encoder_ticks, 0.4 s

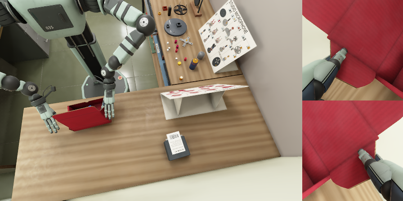R joints 105 38 39 115 11 44 -49, 516 -149 933, 20 6 -98, 95 22 21, 23, tips 45 88 62, 23 120 78, 4 127 88, -15 122 82. L joints 88 49 63 116 20 47 -62, 513 149 933, 21 -6 -98, -96 20 -22, 24, tips 46 -88 62, 22 -120 81, 4 -129 86, -15 -122 82. Torso joints 825. Base. Camera 845 293 1754, -35 10 -93, 25 97 2
3240,2483,2489,3361,2179,2544,1487,23,45,88,62,23,120,78,4,127,88,-15,122,82,3046,2606,2761,3370,2276,2587,1348,24,46,-88,62,22,-120,81,4,-129,86,-15,-122,82,825,0,0,2048

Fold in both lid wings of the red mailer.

3136,2328,2695,3346,2698,2688,2005,24,46,88,62,24,121,78,4,129,85,-15,123,81,2968,2412,2916,3345,2793,2770,1902,24,45,-88,63,23,-120,81,4,-129,86,-15,-121,82,826,0,0,2048
